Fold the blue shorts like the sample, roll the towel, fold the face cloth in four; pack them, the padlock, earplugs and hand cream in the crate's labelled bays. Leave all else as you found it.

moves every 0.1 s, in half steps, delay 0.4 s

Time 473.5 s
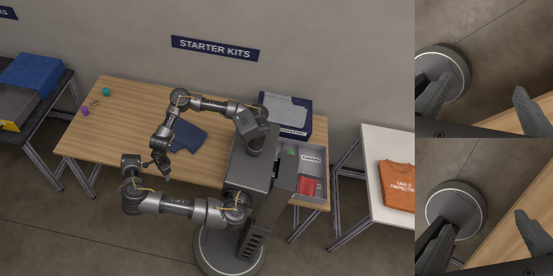C553 R448858454502600496444504582076e470765508 L418858426503600496444505583076e432763377

B532500500
B516500500
B505500497
B501500490
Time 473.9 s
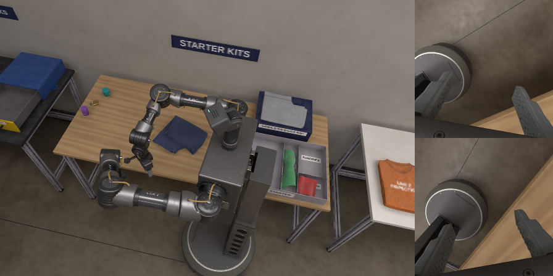C553 R422859462503600496444505582076e444765515 L392859434504600496444505583076e406763384

B502500480
B503500471
L495504507 B505500462
B506500454
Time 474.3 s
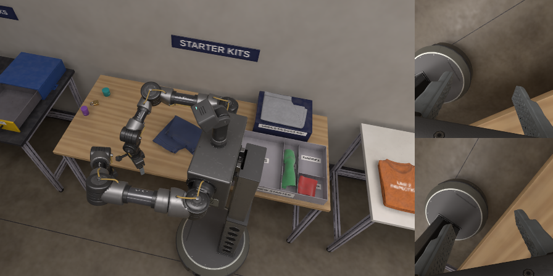C553 R416859464503600496444505582076e440765516 L386859435504600496444505583076e402764385

R499500504 L499500504 B507500447
R504498503 B508500441
B509500434
L502498502 B509499428
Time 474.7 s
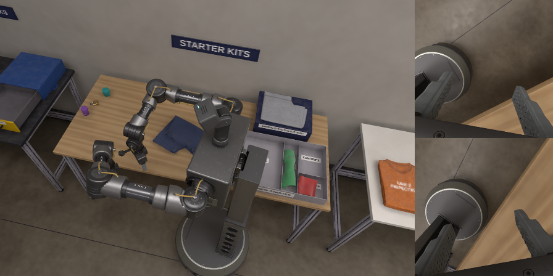C553 R419859474502600496451505587076e448765527 L386859449503600496452505587076e396764401

B510499422
R502500502 B511499419
L502500502 B511499417
B511499414
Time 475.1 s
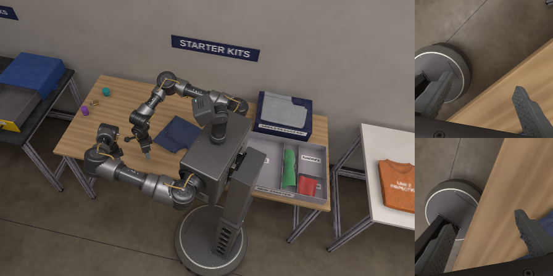C553 R425858494501600495467505594076e464765542 L388858475502600495468505594076e390764427

B512499413
B512499414
R500500500 B512499414
B511499415
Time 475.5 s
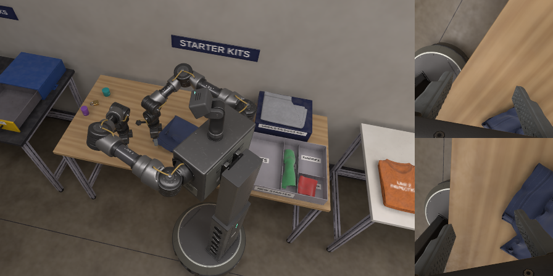C553 R439859519500600495490505599076e488765557 L398859510501600495491505599076e389764463

B511499418
B510499422
L502498498 B510499428
B509499432
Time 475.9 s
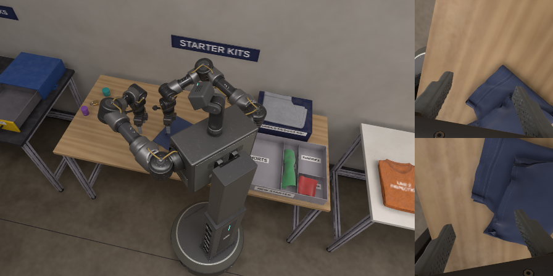C553 R459859541499600495515505599076e515765565 L417859542500600495515505599076e396764499

B508499440
R498500498 B507499446
L498498498 B506499454
B505500463
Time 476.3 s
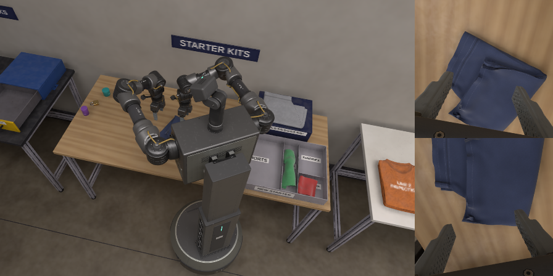C553 R479859555498600495534505594076e535765567 L438859563499600495534505594076e407764521

B504500471
R496498499 L496500497 B503500479
R496500499 B501500489
L496500497
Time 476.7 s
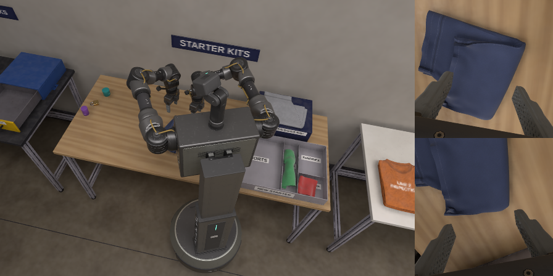C553 R496859563497600496548505587076e553765566 L457859577498600495549505587076e420764541

hold
R498498498
hold
hold
